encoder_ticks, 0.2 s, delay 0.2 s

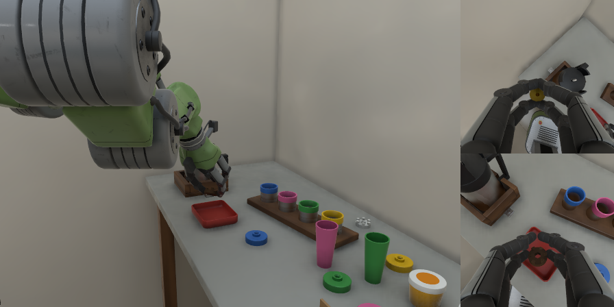R joints -38 -45 88 51 142 76 -81, 473 31 937, 54 10 -84, 19 -98 0, 1, tips 18 -8 146, 18 9 146, -18 22 151, -18 -22 151. L joints 14 -26 85 66 43 -123 135, 534 314 1089, 41 10 -91, 28 -96 2, 0, tips 19 4 146, 18 -2 145, -18 -4 146, -18 2 145. Torso joints 796. Base. Camera -177 -555 1258, 74 61 -27, 63 -77 0
1612,1531,3050,2628,3668,2913,1131,1,18,-8,146,18,9,146,-18,22,151,-18,-22,151,2213,1752,3012,2795,2536,646,3582,0,19,4,146,18,-2,145,-18,-4,146,-18,2,145,796,0,0,2048

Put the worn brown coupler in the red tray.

1620,1572,2989,2600,3685,2854,1157,0,18,-9,146,18,8,146,-18,11,148,-18,-12,148,2213,1752,3012,2795,2536,646,3582,0,18,-11,138,18,18,134,-18,18,133,-18,-19,132,796,0,0,2048
